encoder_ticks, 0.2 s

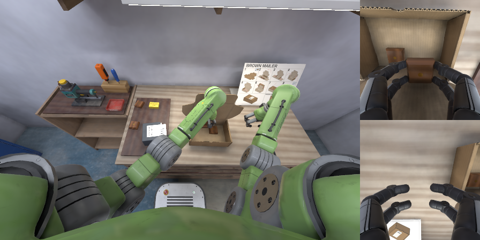R joints 32 -7 76 42 58 -142 -66, 471 -417 124, 4 0 -100, 0 100 0, 37, tips 18 -26 130, 18 26 130, -18 26 131, -18 -26 131. L joints -42 14 61 29 39 -125 -7, 492 -129 102, 11 0 -99, 3 100 0, 50, tips 19 34 146, 18 -33 146, -18 -32 146, -18 34 146. Torso joints 693. Base. Head 0 57. Camera 103 28 729, 54 -1 -84, 0 -100 2
2417,1974,2916,2522,2705,433,1295,37,18,-26,130,18,26,130,-18,26,131,-18,-26,131,1569,2204,2744,2384,2490,628,1971,50,19,34,146,18,-33,146,-18,-32,146,-18,34,146,693,0,0,2048,2049,2696

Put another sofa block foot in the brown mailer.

2417,1974,2916,2522,2704,433,1295,37,18,-26,130,18,27,130,-18,26,131,-18,-25,130,1569,2202,2692,2397,2452,692,1934,35,19,17,143,18,-9,139,-18,-7,139,-18,9,140,693,0,0,2048,2049,2695
